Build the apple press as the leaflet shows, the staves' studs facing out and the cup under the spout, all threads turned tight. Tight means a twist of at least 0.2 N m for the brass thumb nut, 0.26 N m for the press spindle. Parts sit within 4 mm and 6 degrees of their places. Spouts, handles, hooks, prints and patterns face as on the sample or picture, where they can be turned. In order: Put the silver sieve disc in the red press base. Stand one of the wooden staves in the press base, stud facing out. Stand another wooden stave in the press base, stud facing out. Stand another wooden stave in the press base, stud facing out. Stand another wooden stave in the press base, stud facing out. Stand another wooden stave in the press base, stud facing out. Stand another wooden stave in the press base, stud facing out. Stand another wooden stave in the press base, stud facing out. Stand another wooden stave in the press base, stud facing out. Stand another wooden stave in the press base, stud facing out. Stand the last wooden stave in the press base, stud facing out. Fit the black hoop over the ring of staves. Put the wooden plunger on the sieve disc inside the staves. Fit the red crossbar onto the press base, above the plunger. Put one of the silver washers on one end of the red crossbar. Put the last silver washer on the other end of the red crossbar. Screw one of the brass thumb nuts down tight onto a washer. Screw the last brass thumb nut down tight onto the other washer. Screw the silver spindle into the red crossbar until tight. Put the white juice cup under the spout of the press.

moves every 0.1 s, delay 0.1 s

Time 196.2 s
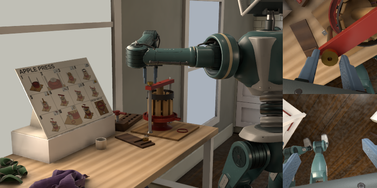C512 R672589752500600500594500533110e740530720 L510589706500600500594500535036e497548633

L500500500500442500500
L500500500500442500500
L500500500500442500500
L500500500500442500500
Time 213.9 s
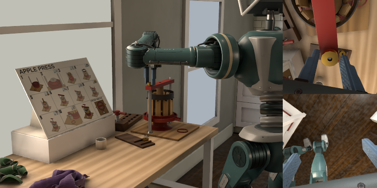C512 R672589752500600500594500533110e740530720 L510590706500600500571500430036e497549633

L500500500500442501500
L501500500501442500500
L500500500501442500500
L500500500500443500500
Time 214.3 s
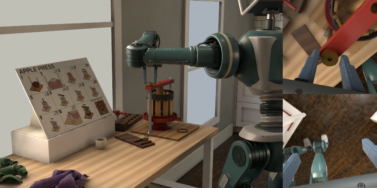C512 R672589752500600500594500533110e740530720 L511590706500600501599500516036e497548633

L500500500500443500500
Re500500499 L500500500500442500500e500497500
L500500500500442500500
L500499500500442500500
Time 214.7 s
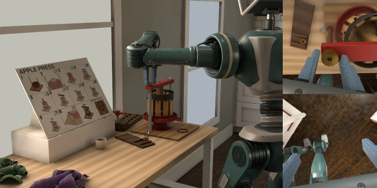C512 R672589752500600500594500533110e740530719 L510591706500600500555500583036e497548633

L500500500500442500500
L500500500500442500500
L500500500500442500500
L500500500500442500500
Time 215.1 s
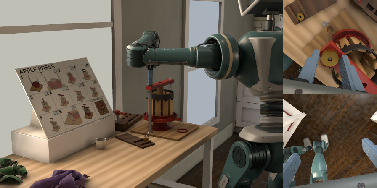C512 R672589752500600500594500533110e739530719 L510590706500600500476499597036e497548633

L500500500500443500500e501497500
L500500500500450500464
L500500500500488500500
L500501500499529500500
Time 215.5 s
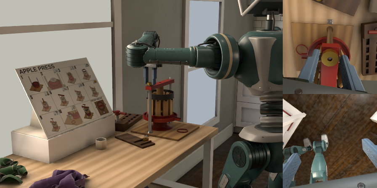C512 R672589752500600500594500533110e739529719 L510590706500600501420499560035e497547633

L500500500499553500500
L500500500500558500500
L500500500500559500500
L500500500500556500500
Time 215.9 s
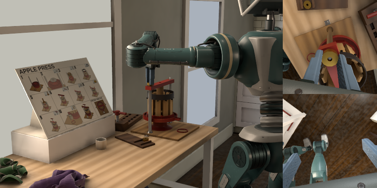C512 R672589752500600500594500533110e739529719 L510590706499600500475500597027e497548633

L500500500500484500500
hold
hold
hold
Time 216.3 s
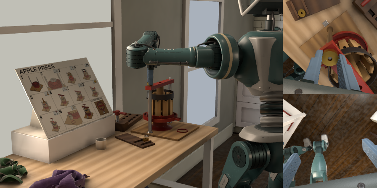C512 R672589752500600500594500533110e739529719 L511590706499600500474500597026e497549633

hold
L500500500500498500516
hold
L500500500500498500500
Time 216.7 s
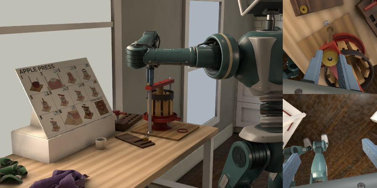C512 R672589752500600500594500533110e739529719 L510590706499600500472500596034e497549633

hold
L500496499500500500500
L499485498500502500500
L497480490500506500500
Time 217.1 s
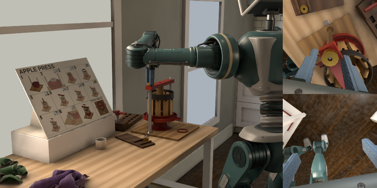C512 R672589752500600500594500533110e739529719 L510589705499600500472500596042e497548633

L493487472500512500500
L489502459500517500500
L490521461500520500500
L493537470499521499500
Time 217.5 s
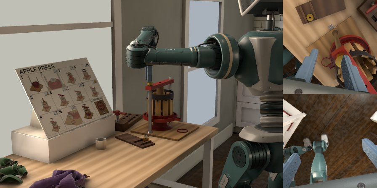C512 R672589752500600500594500533110e739529719 L507586694499600501490499599042e498548619

L495547478499521499500
L495551483500521500500
L496552485500521500500
L496553485500520500500
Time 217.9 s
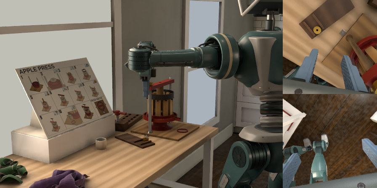C512 R672589752500600500594500533110e739529719 L505606685500600500520500598042e500549609

L497554485500520500500
L497553486500520500500
L497550486500520500500
L497545489500517500500
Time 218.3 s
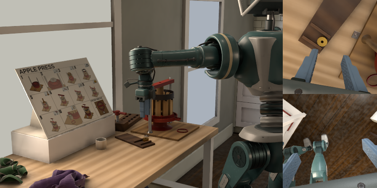C512 R672589752500600500594500533110e739529719 L504626679500600500545500590042e501549608

L498536492500512500500
L499524496501507500500
L500511499
hold
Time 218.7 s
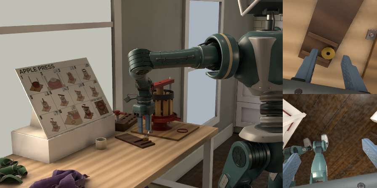C512 R672589752500600500594500533110e739529719 L503642676500600500561500579042e500551609

hold
L502507499499501500500
L504516496
L504519496500501499500
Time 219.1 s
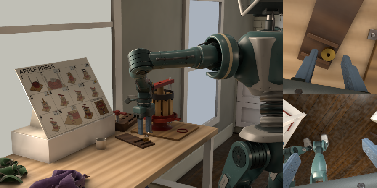C512 R672589752500600500594500533110e739529719 L504644675500600500562501579042e500552611

L503516498
L501510499
hold
hold
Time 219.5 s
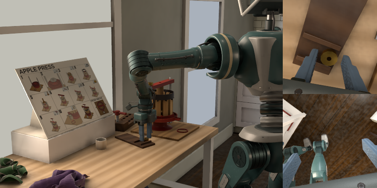C512 R672589752500600500594500533110e739529719 L505649674500600500562500578042e500553612

L500499500500500500460
L500500500500500500460
L500500501500500500460
L500500500500500500467
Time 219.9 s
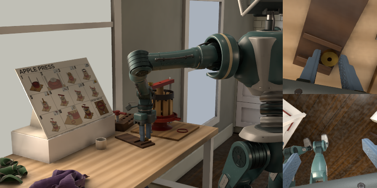C512 R672589752500600500594500533110e739529719 L505649674500600500562500578029e500553612

hold
hold
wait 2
L501488501500498500500
L504476503500496500500
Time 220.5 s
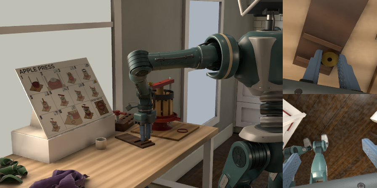C512 R672589752500600500594500533110e739529719 L505649674500600500562500578028e500552611

L513466508500490500500
L522462513499483500500
L527458517499480500500
L528458518500479500500
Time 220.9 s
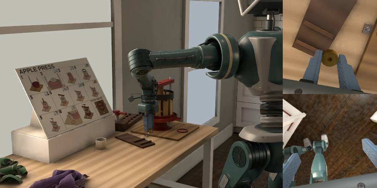C512 R672589752500600500594500533110e739529719 L509637677500600500550500586028e500551610

L529459518500479500500
L530460519500479500500
L533462521499478500500
L535465523499478500500
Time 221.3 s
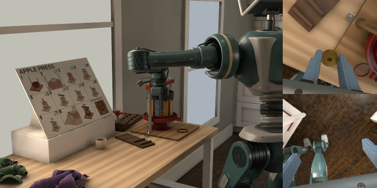C512 R672589752500600500594500533110e739529719 L523617686500600500519500598028e498552618

L533469528500478500500
L528471533500477500500e497501548
L518472540500477500500
L509472545500478500500
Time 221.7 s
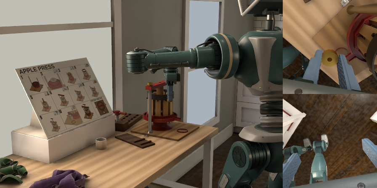C512 R672589752500600500594500533110e739529719 L536604699500600500486500599028e497553638

L504473547500478500500
L502473547500479500500
L502475549501479500500
L502478550501478500500
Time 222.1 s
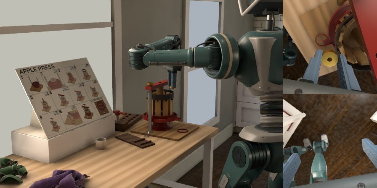C512 R672589752500600500594500533110e739529719 L537593718501600499457501590028e501551657

L503482551500478501500
L503484552500479501500
L503487551501480500500
L502489546501481500500
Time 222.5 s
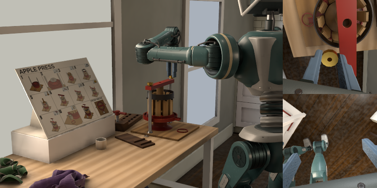C512 R672589752500600500594500533110e739529719 L538585740501600499431501573028e509548675

L501495534501485501500
L500500522500490501500
L499502510501495500500
hold
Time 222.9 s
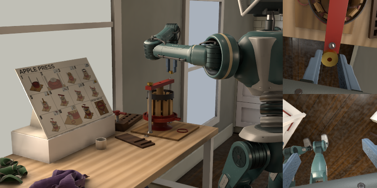C512 R672589752500600500594500533110e739529719 L539583752500600499419501558028e516546683

hold
L500500500
hold
L499501498
L498503496
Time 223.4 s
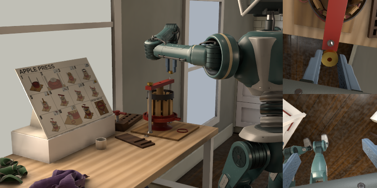C512 R672589752500600500594500533110e739529719 L539583752501600500418500558028e515546683

L497503495
L498503496
L498503496
L498503496
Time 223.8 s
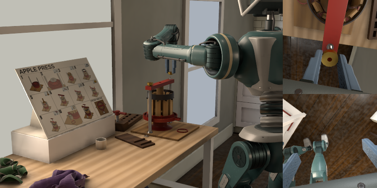C512 R672589752500600500594500533110e739529719 L538585751501600500418500558028e514547681

L497503496
L498504497
L499505498
L500506499
